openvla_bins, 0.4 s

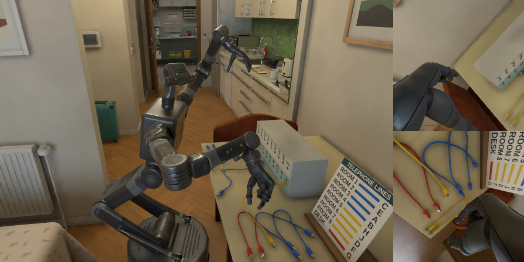R 207 256 935, -35 81 -47, 85 49 19, 14, tips 16 27 125, 15 67 126, 6 44 74, -10 40 66, -22 39 60. L 238 -346 1499, 2 92 40, -99 -4 14, 96, tips 15 12 123, 21 -106 124, 4 -106 125, -13 -107 122, -28 -104 102. Base. Camera 1557, -2 -92 -40

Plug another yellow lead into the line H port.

122 150 101 137 220 129 37 128 128 128 128 128 128 128 128 128 128 128 128 128 128 128 128 128 128 128 128 128 255 128 128 128 128 128 128 128 128 128 128 128 128 128 128 128 128 128 128
